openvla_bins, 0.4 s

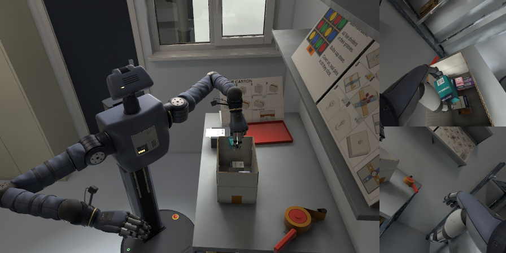R -182 355 931, 56 71 43, 82 -40 -41, 88, tips 15 -5 124, 21 99 125, 4 99 125, -13 99 122, -28 99 105. L 212 69 1326, 1 82 57, -14 -56 81, 65, tips 15 -7 125, 23 -87 126, 7 -87 125, -10 -43 56, -22 -41 51. Base. Camera 1095, -8 -82 -57

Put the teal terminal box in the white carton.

128 128 128 128 128 128 235 128 128 128 128 128 128 128 128 128 128 128 128 128 128 128 92 158 93 131 162 154 132 128 128 128 128 128 128 128 128 128 128 128 128 128 128 128 128 128 128
